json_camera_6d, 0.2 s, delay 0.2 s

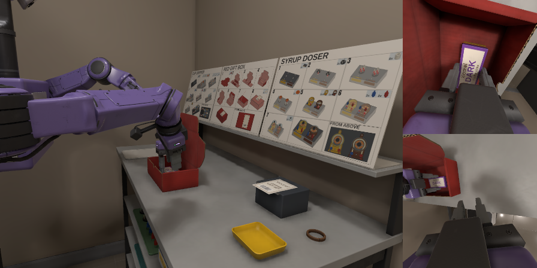R -83 83 729, 2 77 63, 47 55 -69, 28. L -130 147 984, -1 98 18, -90 7 -43, 48. Base. Camera 1225, 2 -98 -18
{"right": {"position": [-0.083, 0.083, 0.729], "rotation": [0.883, -0.313, 0.350, 0.469, 0.550, -0.691], "gripper": 0.028}, "left": {"position": [-0.130, 0.147, 0.984], "rotation": [0.432, 0.165, -0.887, -0.902, 0.065, -0.427], "gripper": 0.048}, "base": [0.000, 0.000, 0.000]}

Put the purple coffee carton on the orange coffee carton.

{"right": {"position": [-0.083, 0.083, 0.729], "rotation": [0.883, -0.312, 0.351, 0.469, 0.550, -0.691], "gripper": 0.028}, "left": {"position": [-0.130, 0.148, 0.984], "rotation": [0.432, 0.165, -0.887, -0.902, 0.066, -0.427], "gripper": 0.064}, "base": [0.000, 0.000, 0.000]}
